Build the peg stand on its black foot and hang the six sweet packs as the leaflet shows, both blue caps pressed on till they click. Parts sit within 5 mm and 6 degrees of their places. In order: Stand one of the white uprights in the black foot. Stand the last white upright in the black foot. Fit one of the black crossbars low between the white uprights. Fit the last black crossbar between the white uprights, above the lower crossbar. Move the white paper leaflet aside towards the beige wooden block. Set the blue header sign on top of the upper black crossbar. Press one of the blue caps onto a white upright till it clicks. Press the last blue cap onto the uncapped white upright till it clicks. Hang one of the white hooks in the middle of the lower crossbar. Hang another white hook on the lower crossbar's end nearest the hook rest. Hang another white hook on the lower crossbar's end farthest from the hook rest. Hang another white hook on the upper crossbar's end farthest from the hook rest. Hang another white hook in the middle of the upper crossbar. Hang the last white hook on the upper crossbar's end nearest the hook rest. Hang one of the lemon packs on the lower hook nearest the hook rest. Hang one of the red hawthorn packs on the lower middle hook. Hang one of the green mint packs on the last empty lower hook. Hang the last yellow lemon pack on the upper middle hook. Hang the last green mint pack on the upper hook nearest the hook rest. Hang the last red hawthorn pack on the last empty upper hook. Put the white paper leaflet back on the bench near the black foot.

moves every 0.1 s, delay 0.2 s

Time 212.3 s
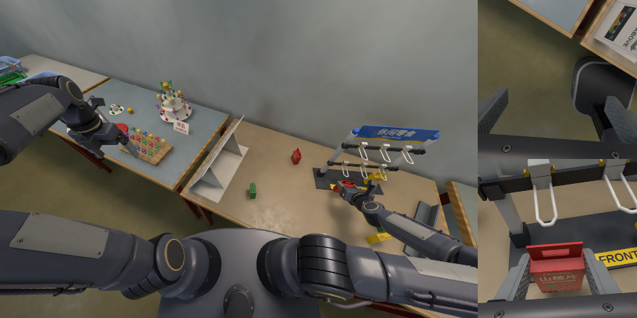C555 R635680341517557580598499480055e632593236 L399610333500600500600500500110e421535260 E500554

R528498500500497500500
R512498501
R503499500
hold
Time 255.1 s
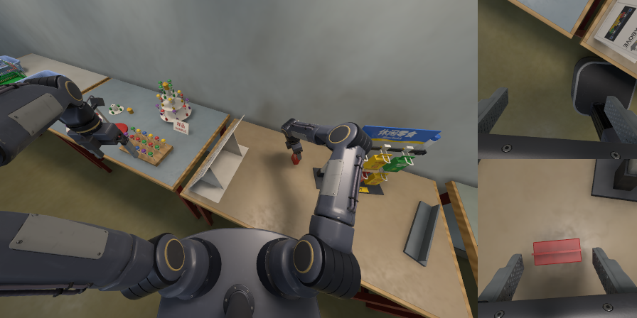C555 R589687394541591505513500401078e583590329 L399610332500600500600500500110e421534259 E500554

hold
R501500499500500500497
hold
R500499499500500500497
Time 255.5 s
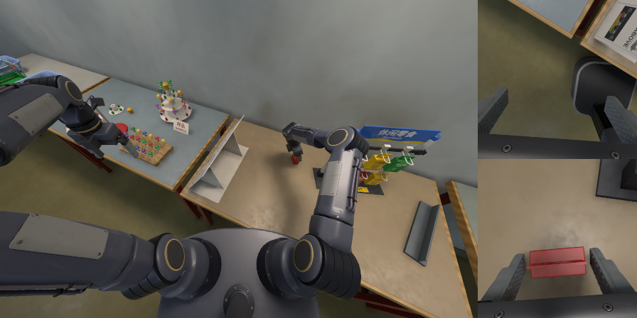C555 R591692395541591506513500401072e584594330 L399610332500600500600500500110e421534259 E500554

hold
R500499499500500500497
hold
R500500499500500500497
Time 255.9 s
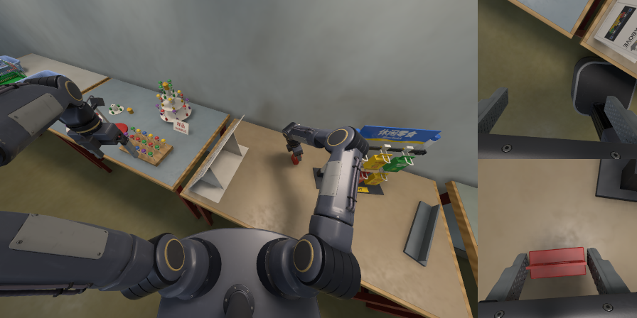C555 R591692395541591505513500401066e584594330 L399610332500600500600500500110e421534259 E500554

hold
R500499500501500500497
hold
R501499499500500500497
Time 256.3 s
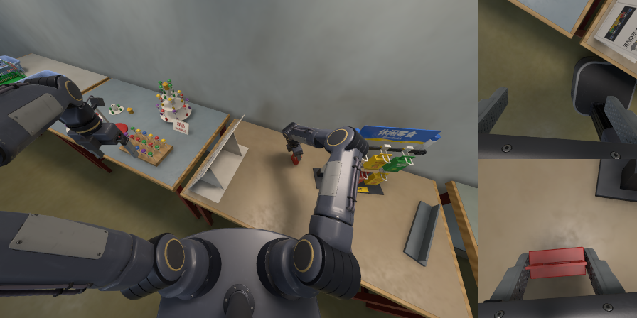C555 R591692395542591505513500401060e584594330 L399610332500600500600500500110e421534259 E500554

hold
R500499499500500500497
hold
hold
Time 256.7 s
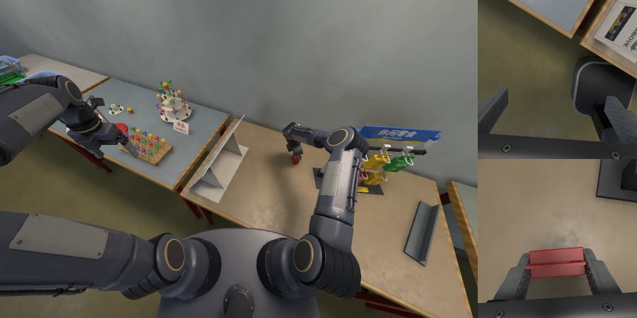C555 R591692395542591506513500401056e584594330 L399610332500600500600500500110e421534259 E500554

hold
hold
hold
R501499499
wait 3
R500496499
R500491499
R500483498
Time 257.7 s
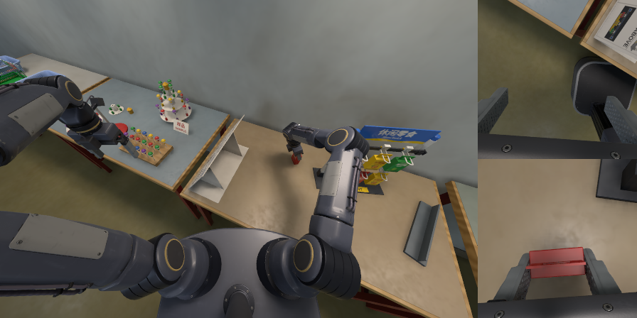C555 R591692395542591506513500401055e584594330 L399610332500600500600500500110e421534259 E500554

R502477495500498500500
R507474483499493501500
R513475469499487502500
R518477457499482503500e532460462
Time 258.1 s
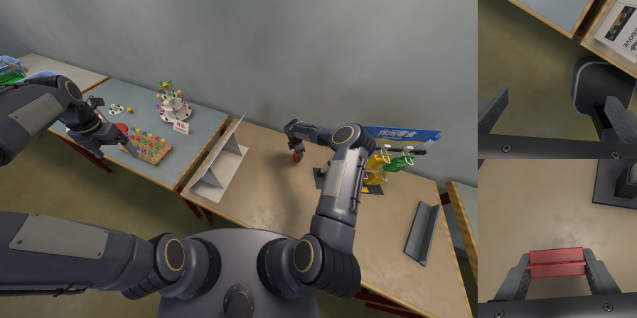C555 R591685394541591507515500401055e585589328 L399610332500600500600500500110e421534259 E500554

R521477451498478503500e533459454
R522476448498477503500e529459449
R521474449499477502500e522460446
R521471450499476502500
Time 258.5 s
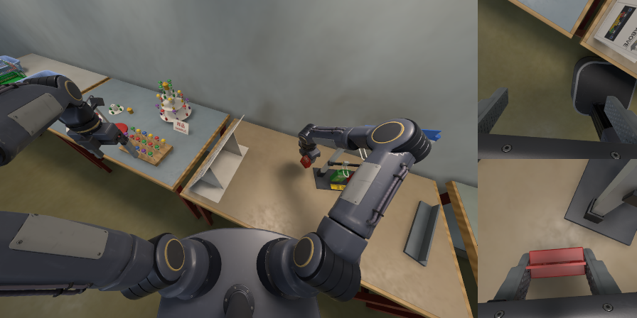C555 R599675376535592515541499409055e596572313 L399610332500600500600500500110e421534259 E500554

R521469452499476501500
R522467453500476501500
R522468457501476501500
R524470466501477500500
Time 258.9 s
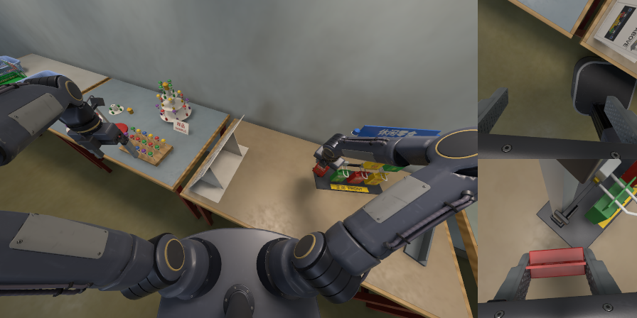C555 R607664356526593525570500428055e603556290 L399610332500600500600500500110e421534259 E500554

R525473475501478499500
R527475481501479499500
R530476486502478499500
R533476490503477498500e507503470
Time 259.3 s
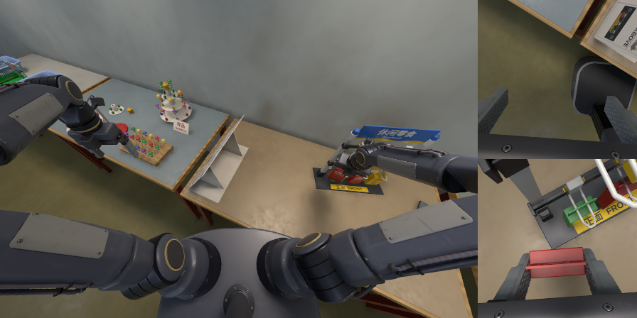C555 R617652343517592534589501454055e601545268 L399610333500600500600500500110e421534259 E500554

R531479493503479498500
R527483494503482498500
R517489497502488499500
R508495498
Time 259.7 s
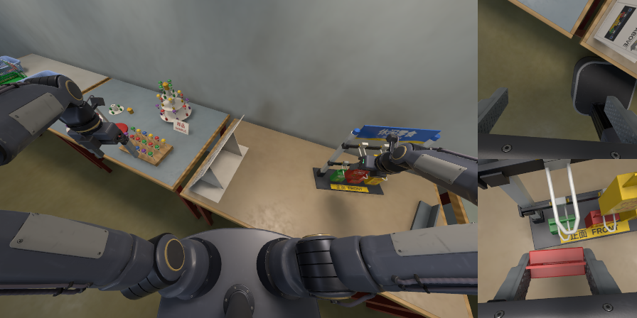C555 R630642340508591541598500482055e602545255 L399610333500600500600500500110e421534260 E500554

R501498499
hold
hold
hold
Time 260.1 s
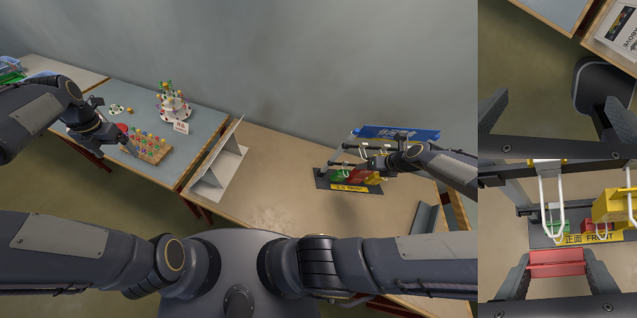C555 R633641339505590543599499489055e605547252 L399610333500600500600500500110e421534259 E500554

R500501500
R500503503
R500505507
R500507510
R501506511499500500500
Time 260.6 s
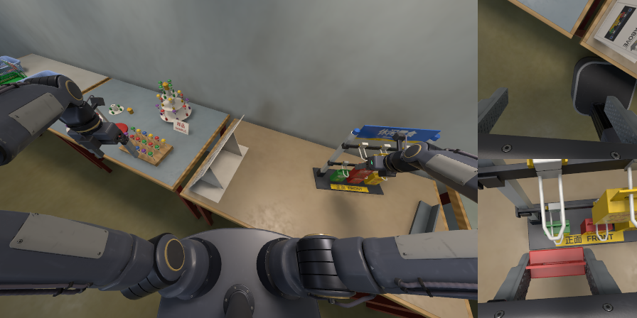C555 R633642341505590543599499489055e605548253 L399610333500600500600500500110e421534259 E500554

R501504512
R501501512
R501500513
R501500513
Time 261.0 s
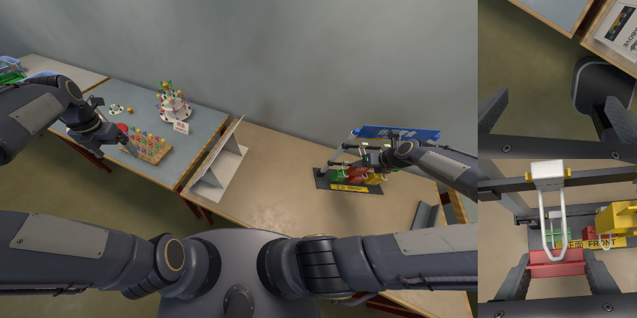C555 R634644346505591542599499489055e609551257 L399610333500600500600500500110e421534259 E500554

R501500514
R501499514
R501499513
R501499509
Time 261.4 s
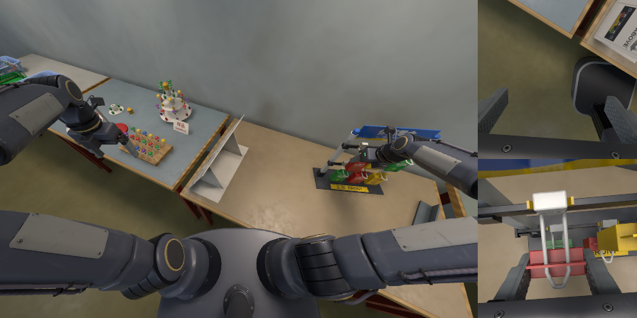C555 R634645351505591542599499489055e611553261 L399610333500600500600500500110e421534259 E500554

R500501505
hold
hold
hold
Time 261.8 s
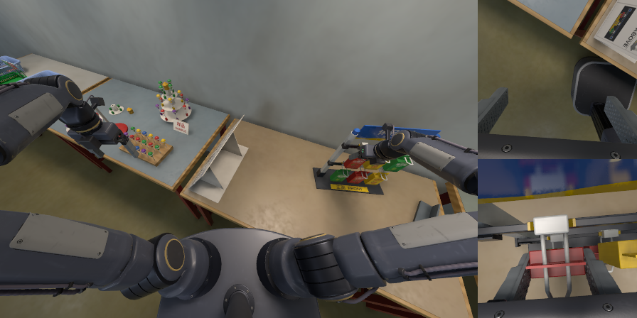C555 R635645355505591542599499489055e613555264 L399610333500600500600500500110e421534259 E500554

R500500499500500500517
hold
hold
hold
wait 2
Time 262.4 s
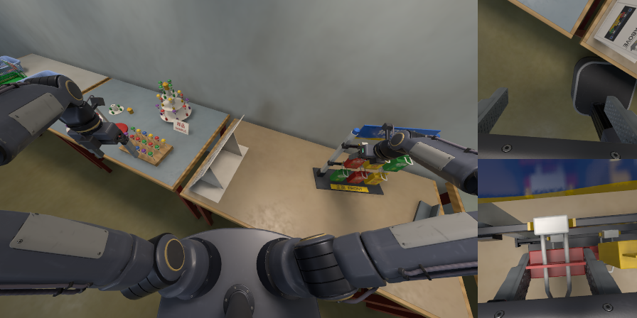C555 R635645355505591542599499489058e613555264 L399610333500600500600500500110e421534259 E500554

R499498499
R499494497
R499488494
R499478490
